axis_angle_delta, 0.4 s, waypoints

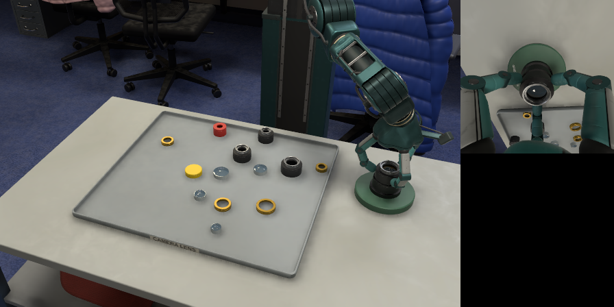R 466 338 63, 0 0 -100, 83 -56 0, 54, tips 0 -36 143, 29 17 141, -30 17 139. Base. Camera 1368 309 755, -75 -28 -60, -34 94 -1

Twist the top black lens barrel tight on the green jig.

position: -0.3 -0.1 -0.1; rotation: -0.01 0.00 -1.00 49.3; gripper: 3.4; thumb: 0.0 1.3 -0.6; index: -1.3 -0.7 -0.3; middle: 1.5 -0.9 -0.8
base: 0.0 0.0 0.0
